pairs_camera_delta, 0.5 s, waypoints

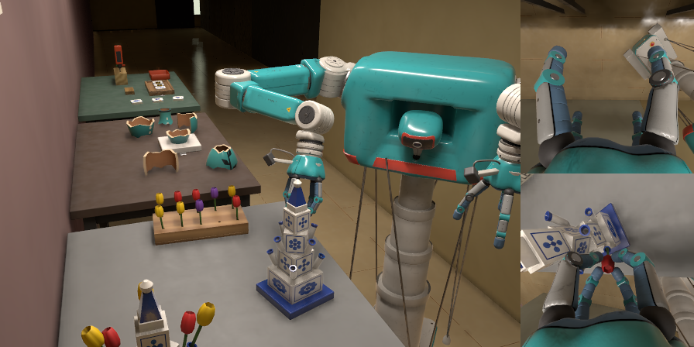R 89 86 1086, -15 99 -1, 62 10 78, 22, tips 0 -17 123, 18 0 124, 0 18 123, -17 0 124. L 433 89 871, 0 92 40, -89 -18 41, 126, tips 0 73 123, 73 0 123, 0 -73 123, -73 0 123. Base. Camera 679, 0 -92 -40

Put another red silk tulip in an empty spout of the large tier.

R: position x=-31 y=-42 z=+40 rotation rx=+4.7 ry=+6.9 rz=-0.3 grip=+17 thumb thumb_x=+0 thumb_y=-9 thumb_z=+0 index index_x=+8 index_y=+0 index_z=+0 middle middle_x=+0 middle_y=+8 middle_z=+0 ring ring_x=-10 ring_y=+0 ring_z=+0 | L: position x=+0 y=-1 z=+0 rotation rx=-0.1 ry=+0.0 rz=+0.0 | base forward=+1 left=+0 turn_left=+0.0
